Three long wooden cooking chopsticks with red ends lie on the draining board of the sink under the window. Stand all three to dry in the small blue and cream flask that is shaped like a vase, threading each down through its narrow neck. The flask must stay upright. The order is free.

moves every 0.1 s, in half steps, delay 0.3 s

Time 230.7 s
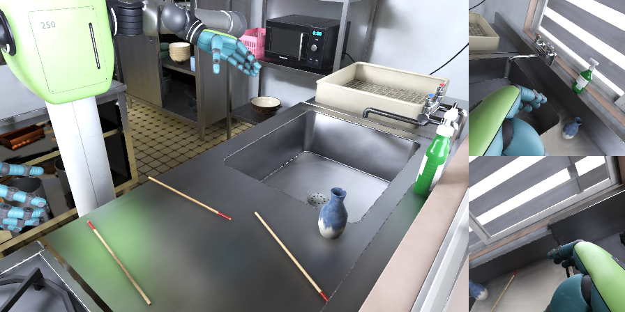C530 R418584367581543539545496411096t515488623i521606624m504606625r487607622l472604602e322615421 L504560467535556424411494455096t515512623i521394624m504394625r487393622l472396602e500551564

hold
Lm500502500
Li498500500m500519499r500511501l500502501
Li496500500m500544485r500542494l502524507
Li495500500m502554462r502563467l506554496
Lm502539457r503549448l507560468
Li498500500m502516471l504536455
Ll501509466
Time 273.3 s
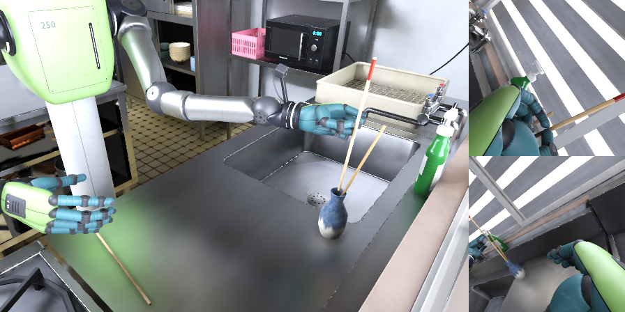C530 R437593376570528566568500427096t515488623i521606624m504606625r487607622l472604602e336616421 L567574410543495410410500457000t517463606i519446607m507455564r490458558l479459552e450587482

L500500498
Le494492493
Le494492493
Le496492493
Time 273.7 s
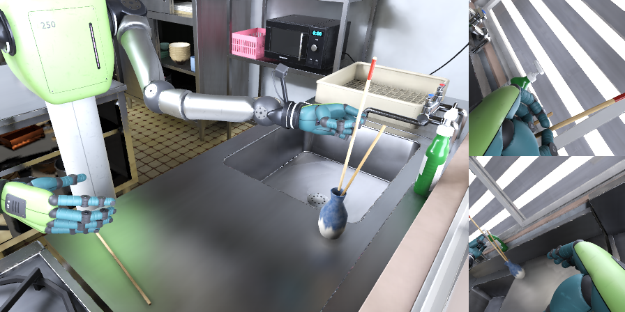C530 R437593376570528566568500427096t515488623i521606624m504606625r487607622l472604602e336616421 L567574410544495410410500456000t517463606i519446607m507455564r490458558l479459552e449586481

L500498500e497494495
L500500500500502500500e497494495
L498504500
L499510502
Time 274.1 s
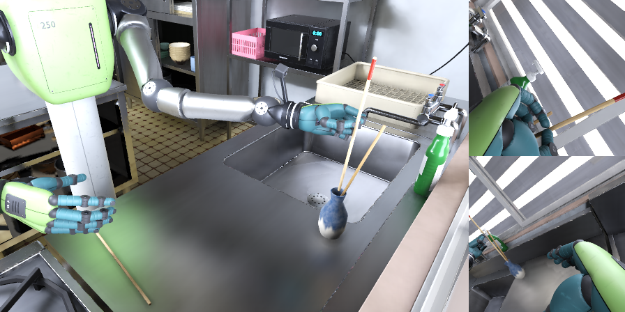C530 R437593376570528566568500427096t515488623i521606624m504606625r487607622l472604602e336616421 L567574410544495410410500456000t517463606i519446607m507455564r490458558l479459552e448584479

L499518504
L499526506
L499534504
L499544504
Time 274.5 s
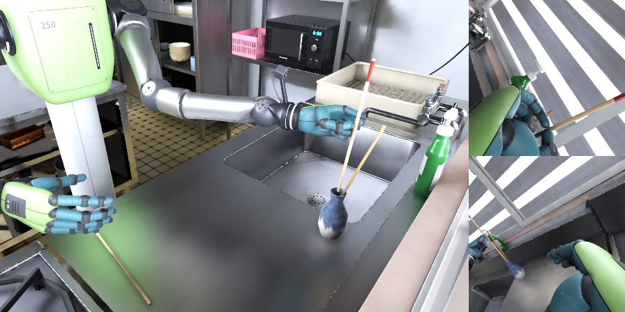C530 R437593376570528566568500427096t515488623i521606624m504606625r487607622l472604602e336616421 L566576411543495410410500457000t517463606i519446607m507455564r490458558l479459552e448585480

L499556504
L501566504
L503572503
L503576503
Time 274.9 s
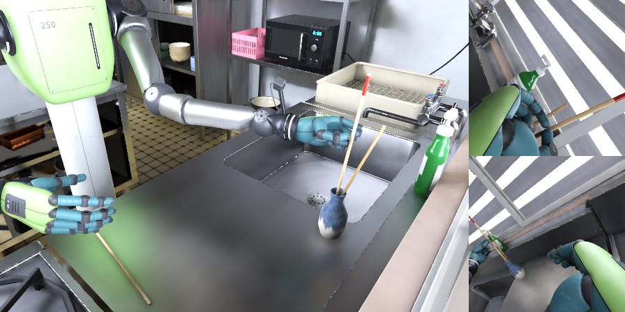C530 R437593376570528566568500427096t515488623i521606624m504606625r487607622l472604602e336616421 L566585412543495410410500457000t517463606i519446607m507455564r490458558l479459552e449591484

L503568503
L501554506
L501536504
L500524502
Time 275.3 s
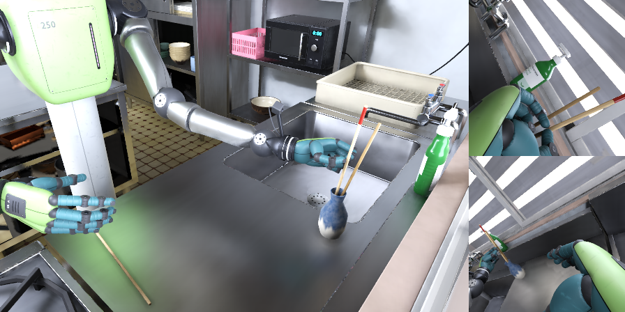C530 R437593376570528566568500427096t515488623i521606624m504606625r487607622l472604602e336616421 L567599412543495410410500457000t517463606i519446607m507455564r490458558l479459552e453594490

L500512502
hold
hold
hold
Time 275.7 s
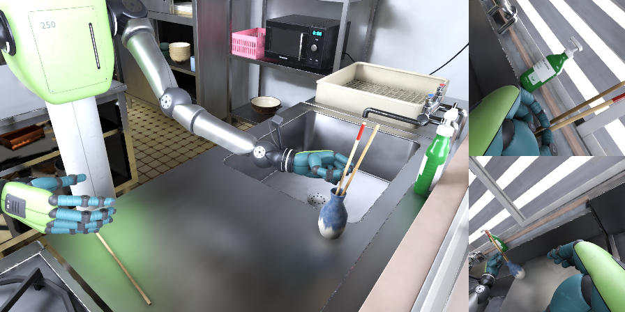C530 R437593376570528566568500427096t515488623i521606624m504606625r487607622l472604602e336616421 L567606413543495410410501457000t517463606i519447607m507455564r490458558l479459552e457596494

Lt501495498i500502499
Lt501498499i500501500
Lt500501500i500501500
Li500499500
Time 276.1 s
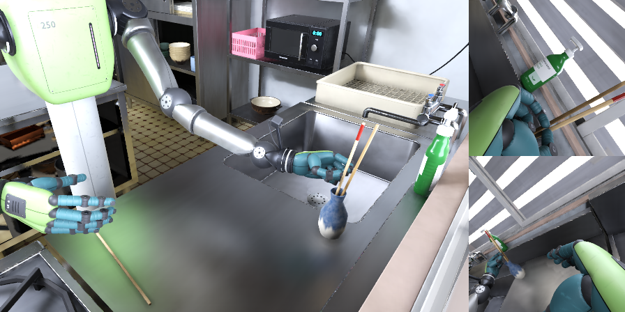C530 R437593376570528566568500427096t515488623i521606624m504606625r487607622l472604602e336616421 L567606413543495410410500457000t517463606i519446607m507455564r490458558l479459552e457596494

Lt500502500i500498500
Lt500504500i499494500m500500502r500501502l500501501
Lt500506500i499491500m500501505l500501504
Lt500504500m500501507r500503504l500501503
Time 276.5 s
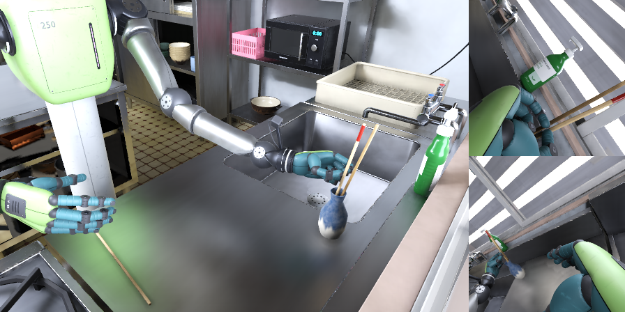C530 R437593376570528566568500427096t515488623i521606624m504606625r487607622l472604602e336616421 L567606413543495410410500457000t517464606i519446607m507455564r490458558l479459552e457596494

Li499496501m500500506
Lm500500504r500501503l500500502
Lm500500503r500500502
Lr500500502
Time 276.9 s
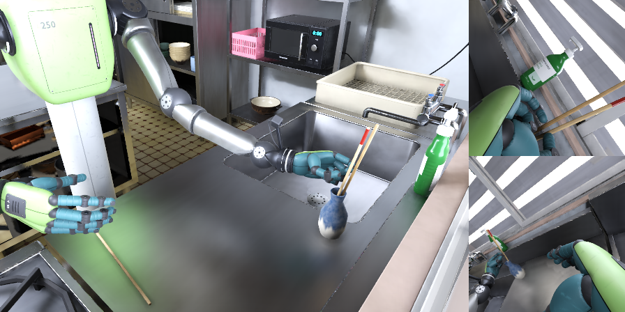C530 R437593376570528566568500427096t515488623i521606624m504606625r487607622l472604602e336616421 L567606413543495410410500457008t517469606i518437607m507457570r490461561l478460555e457596494

Lr500500502l500500502
L499500502
L494500510r500499501
L484502520502502500500r500499501l501501501e476536518
L469504532503504495500e461556534
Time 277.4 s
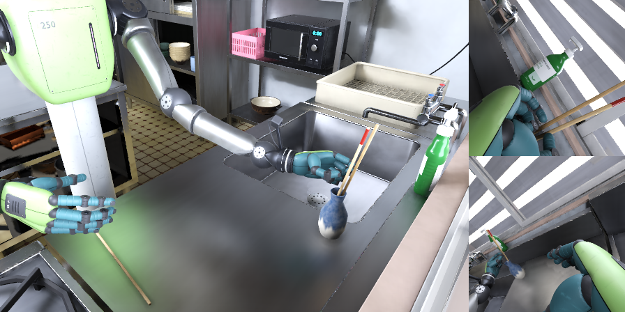C530 R437593376570528566568500427096t515488623i521606624m504606625r487607622l472604602e336616421 L567606413543495410410501457008t517469606i518436608m507457574r490461565l478460558e457596494

L455506536506510490500e461566553
L445508530509518486500e479566573
L444508522512522481500e501558590
L442510514513524478500e517544597
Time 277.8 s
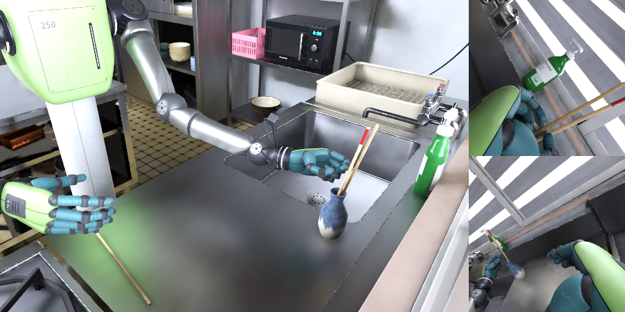C530 R437593376570528566568500427096t515488623i521606624m504606625r487607622l472604602e336616421 L563607418542496409409502458008t517469606i518436608m507457574r490460566l479461559e452603497

L440512506515526476500e529530596
L439512504515528476500
L441512502513528478500
L440512500513526478500
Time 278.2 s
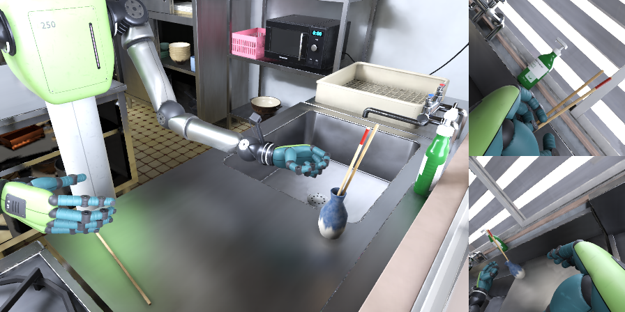C530 R437593376570528566568500427096t515488623i521606624m504606625r487607622l472604602e336616420 L551608422528500404405517473008t517469606i518436608m507457574r490460566l479461559e450615514

L439512496515526476500
L441510496515526476500
L443510495515528476500
L443510493515528476500
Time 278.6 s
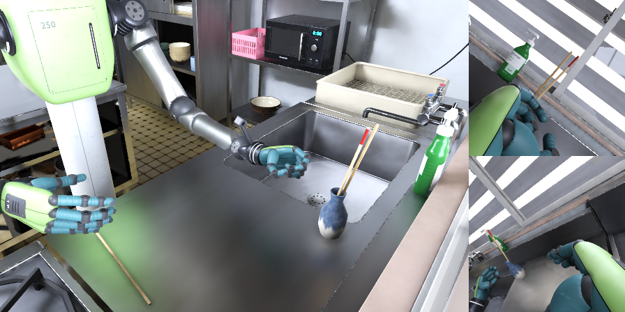C530 R437593376570528566568500427096t515488623i521606624m504606625r487607622l472604602e336616421 L535611421507509401407537497008t517469606i518436608m507457574r490460566l479461559e459617536

L444510491515526478500
L442508489515526478500
L443508487515526478500
L441510487515526476500
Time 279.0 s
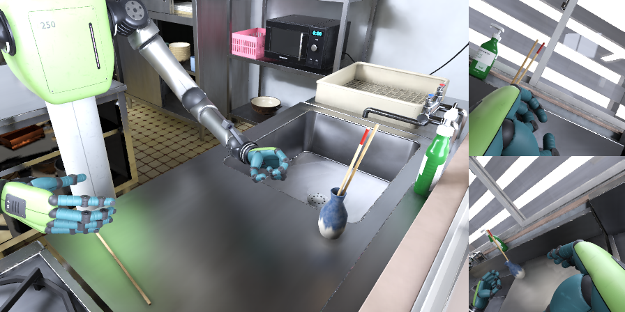C530 R437593376570528566568500427096t515488623i521606624m504606625r487607622l472604602e336616421 L521614420490521403417552520008t517469606i518436608m507457574r490460566l479461559e469611545

L441510487513526476500
L441510487515528478500
L456506490512522483500
L480502494
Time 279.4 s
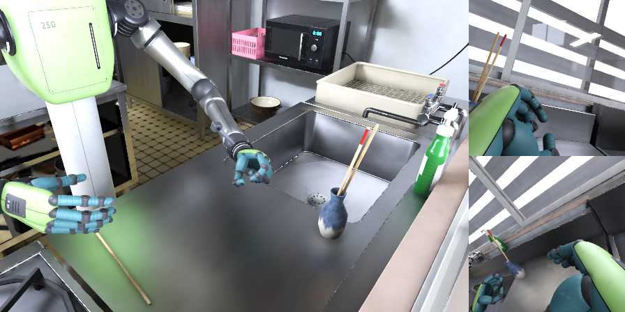C530 R437593376570528566568500427096t515488623i521606624m504606625r487607622l472604602e336616421 L508617417477534409432561540008t517469606i518436608m507457574r490460566l479461559e478603548

hold
hold
hold
hold
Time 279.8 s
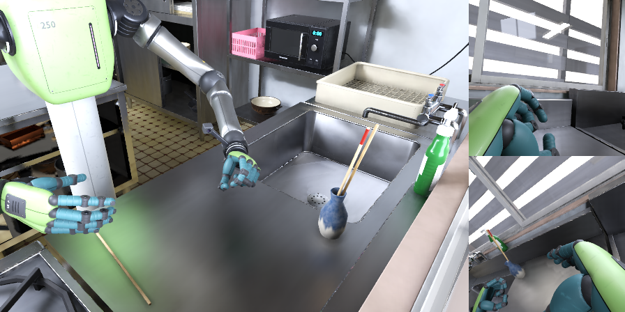C530 R437593376570528566568500427096t515488623i521606624m504606625r487607622l472604602e336616421 L500619415470543415444564552008t517469606i518436608m507457574r490460566l479461559e482598547

L476506493506512490500
L452510487512522481500
L443510485515526476500
L441512485515526478500
L440512483515526478500
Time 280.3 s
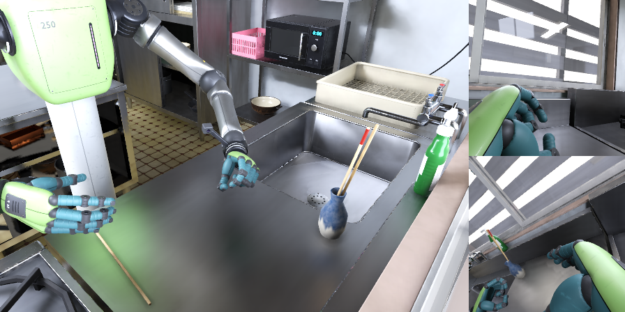C530 R437593376570528566568500427096t515488623i521606624m504606625r487607622l472604602e336616421 L497619414467547418450565557008t517469606i518436608m507457574r490460566l479461559e485594546

L440512482517526475500
L442512483515526476500
L442512483515526478500
L442512483515526478500
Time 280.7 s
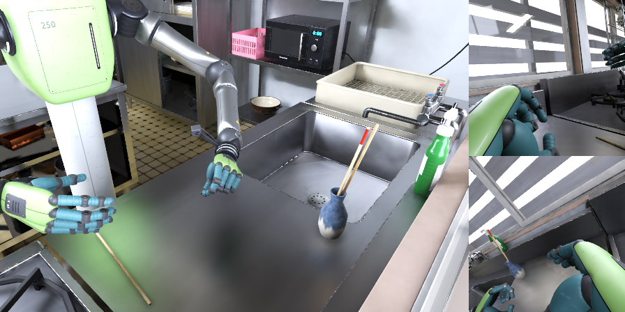C530 R437593376570528566568500427096t515488623i521606624m504606625r487607622l472604602e336616421 L483623411462561431473564572008t517469606i518436608m507457574r490460566l479461559e491584539

L442512483515526478500
L444514483515524478500
L442514481517526475500
L442516481517526475500
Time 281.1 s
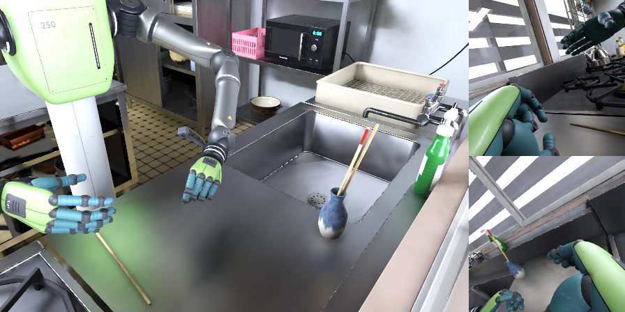C530 R437593376570528566568500427096t515488623i521606624m504606625r487607622l472604602e336616420 L471626408462575446498558581008t517469606i518436608m507457574r490460566l479461559e494572528

L444516483515526478500
L444518483515526478500
L444518481515526476500
L444520481515526476500
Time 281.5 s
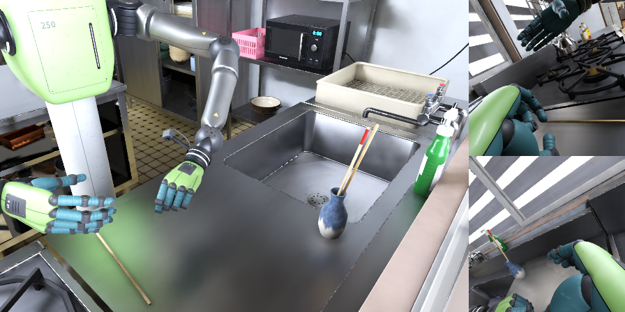C530 R437593376570528566568500427096t515488623i521606624m504606625r487607622l472604602e336616421 L458630404467586462523546585008t517469606i518436608m507457574r490460566l479461559e492559512

L446522482515524478500
L446524482515524478500
L446526480515526476500e433474428
L448528480515526476500e433492434
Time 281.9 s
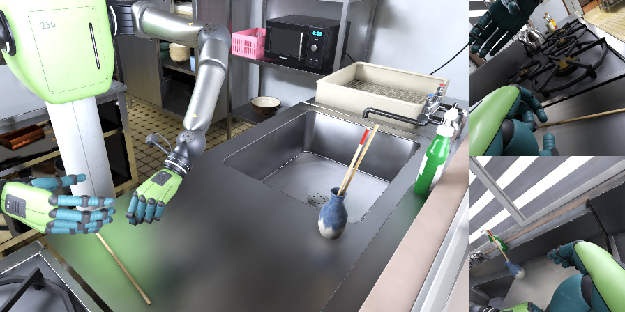C530 R437593376570528566568500427096t515488623i521606624m504606625r487607622l472604602e336616420 L446634401476595478547531583008t517469606i518436608m507457574r490460566l479461559e483548494

L449534484515524478500e433506442
L455542486512522481500e439522453
L464546488511518485500e448536465
L477540491506510490500e464538480
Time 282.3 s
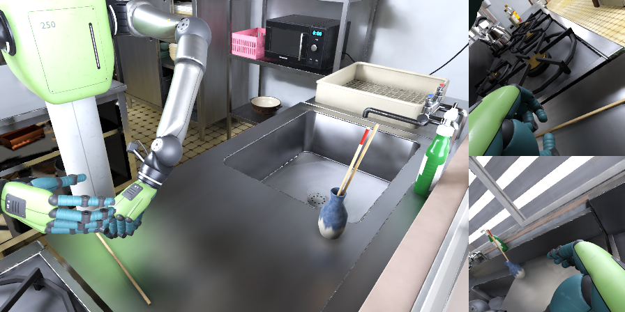C530 R437593376570528566568500427096t515488623i521606624m504606625r487607622l472604602e336616420 L437640397488599491564515576008t517469606i518436608m507457574r490460566l479461559e472545483

L489528497503504495500e482528492
L496516499501502498500
hold
hold
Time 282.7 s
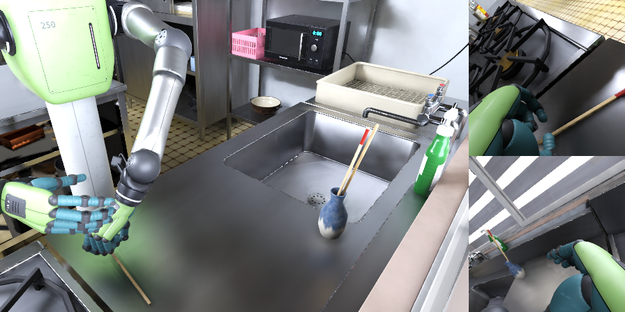C530 R437593376570528566568500427096t515488623i521606624m504606625r487607622l472604602e336616420 L430650395499600500574501567008t517469606i518436608m507457574r490460566l479461559e461552475

hold
L502502501
L505504505498502500500
L508506506498504500500
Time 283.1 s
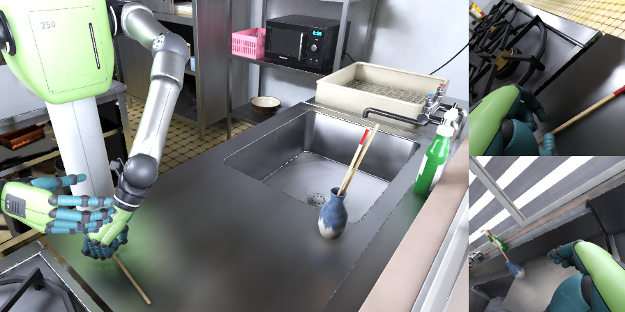C530 R437593376570528566568500427096t515488623i521606624m504606625r487607622l472604602e336616421 L429651395500600501574500567008t517469606i518436608m507457574r490460566l479461559e460553475

L505508505e510514508
L500510502e506516507
L500510500e503514505
L502510500e501514504
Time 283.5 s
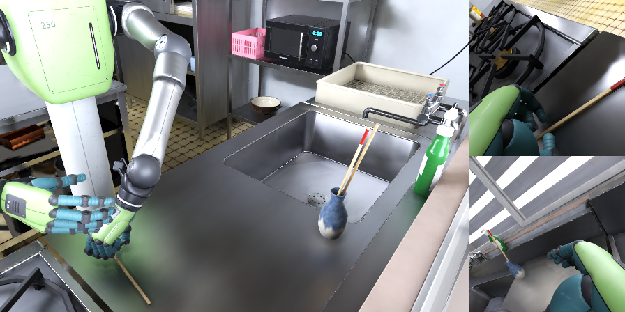C530 R437593376570528566568500427096t515488623i521606624m504606625r487607622l472604602e336616421 L430652396500600500575500566008t517469606i518436608m507457574r490460566l479461559e462555476

L500510500e501514504
L500510500e501514504
L500500500
hold
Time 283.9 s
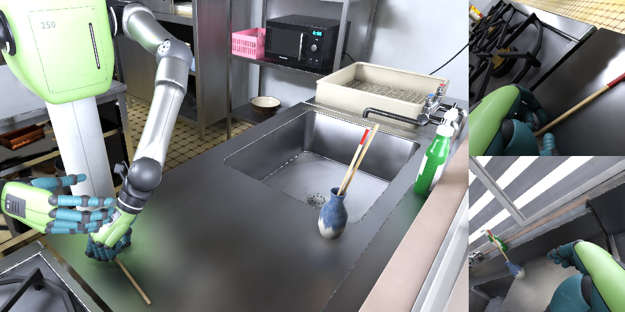C530 R437593376570528566568500427096t515488623i521606624m504606625r487607622l472604602e336616421 L430654396499600500575501566008t517469606i518437607m507457574r490460566l479461559e462557477

hold
hold
hold
hold
Lt500499500i500501500
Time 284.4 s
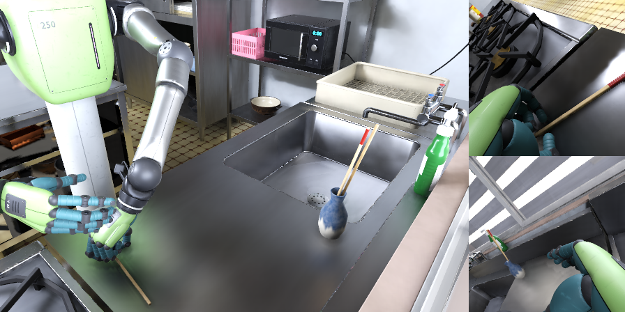C530 R437593376570528566568500427096t515488623i521606624m504606625r487607622l472604602e336616421 L430654396500600500575500566008t517469606i518437608m507457574r490460566l479461559e462558477

Lt500495500i500505500
hold
Li500505500
Li500505500
Lt500499500
Lt500498500i500505500
Lt500497500i500504500
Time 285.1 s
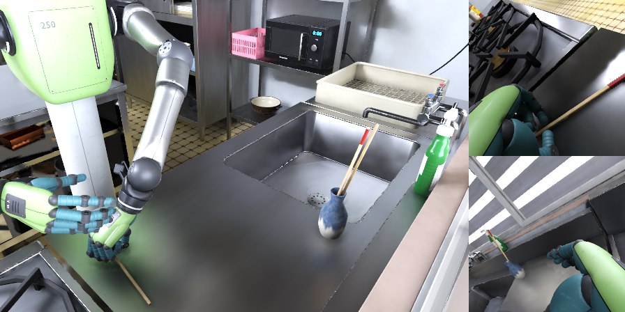C530 R437593376570528566568500427096t515488623i521606624m504606625r487607622l472604602e336616421 L430654396500600500575500566000t517465606i518442608m507457574r490460566l479461559e462558477

L502502501t500501500i500500499
L502504501t500499498i500502498m500500498r500499499l500500499
Lt501498498m500500497r500500497l500500497
Lt501497498i501503499m500500497l501500497
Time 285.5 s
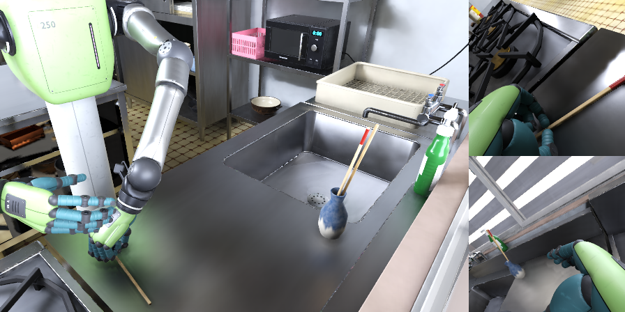C530 R437593376570528566568500427096t515488623i521606624m504606625r487607622l472604602e336616421 L430654396500600500575500566000t517464607i519446608m507457574r490460566l479461559e462558477

L500504500m500500497r500500497
Lt500497499m500500497r500500497l501499498
Lm500500497r500500497l500500498
Lm500500497r500500497l500500498
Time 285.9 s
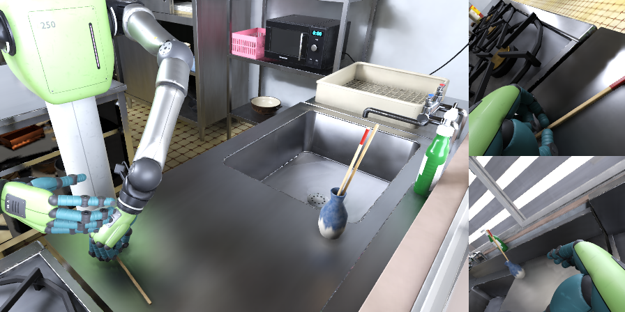C530 R437593376570528566568500427096t515488623i521606624m504606625r487607622l472604602e336616421 L430654396500600500575500566000t518464605i519446607m507456571r490460563l479461557e462558477

Lm500500497r500499498l500499498
L498504500
hold
Li500502500m500499499r499499499l500499499
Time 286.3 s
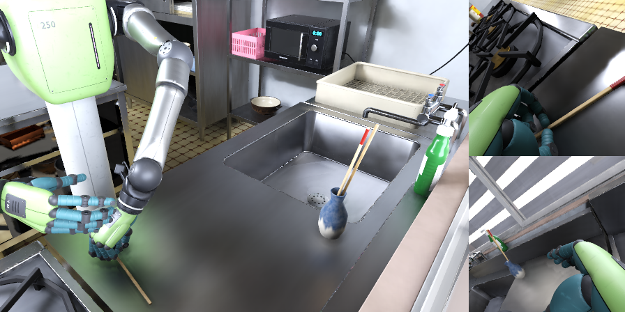C530 R437593376570528566568500427096t515488623i521606624m504606625r487607622l472604602e336616421 L431654396500600500575501566000t518464606i520446607m507456567r491460559l479460554e462558477

hold
L500500500
L500496500
L500492502
L500478502498498500500i500503499r500499499e516488508
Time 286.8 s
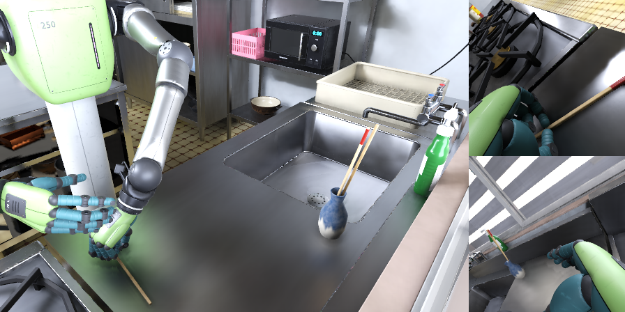C530 R437593376570528566568500427096t515488623i521606624m504606625r487607622l472604602e336616421 L430654396500600500575501566000t518464606i520446607m507455565r490459558l479459552e462558477

L504462501497494503500e526476514
L513448503494488510500e536462520
L520440507491482514500e547456532
L531436509490476517500e558462546
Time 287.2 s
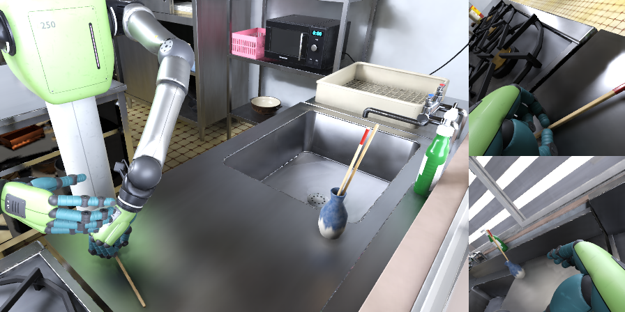C530 R437593376570528566568500427096t515488623i521606624m504606625r487607622l472604602e336616421 L430651396499600499575501566000t517463606i519446608m507455565r490458558l479459552e465555479

L535436510486474520500
L540440511485472522500
L545444514487470522500
L546446513487470522500
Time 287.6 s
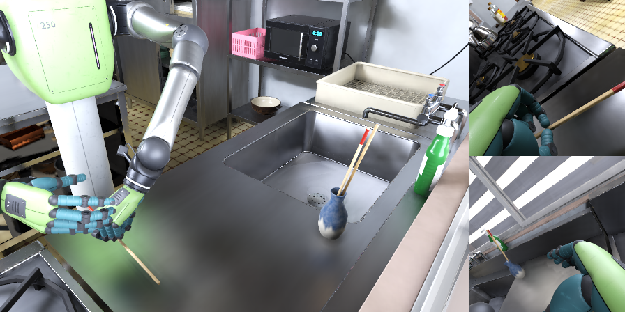C530 R437593376570528566568500427096t515488623i521606624m504606625r487607622l472604602e336616421 L435637397490599491563514576000t517463606i519446608m507455565r490458557l479459552e477547488

L548448513485472522500t501496499i501504498
L553452514485472522500
L555454514487472522500
L553456514487472522500
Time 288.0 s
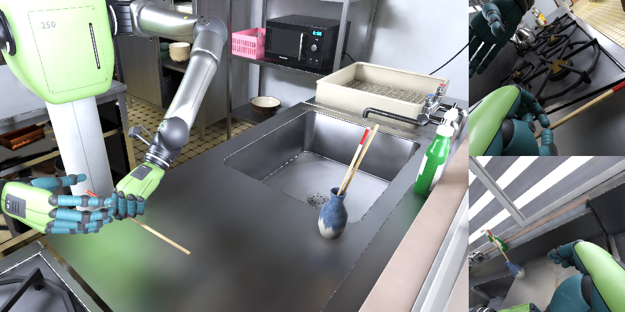C530 R437593376570528566568500427096t515488623i521606624m504606625r487607622l472604602e336616421 L444625399478595476542531585000t517463606i519446608m507455565r490458557l479459552e488547502

L555458516484472520500
L557460515485472522500
L557460515485470522500
L557462513487470522500
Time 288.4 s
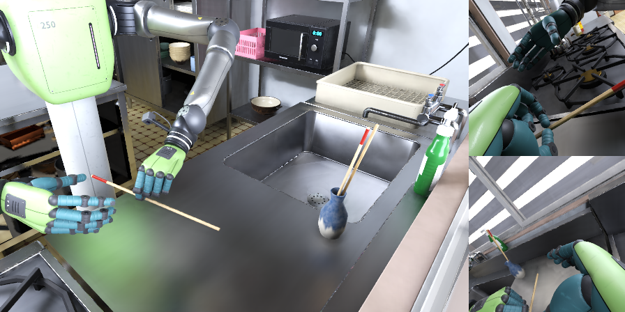C530 R437593376570528566568500427096t515488623i521606624m504606625r487607622l472604602e336616421 L456614402470587461517545588000t518463606i519446608m507455565r490458557l479459552e496552518

L559464515487472522500
L561464514484472520500
L561466514484470520500
L561468514485470522500
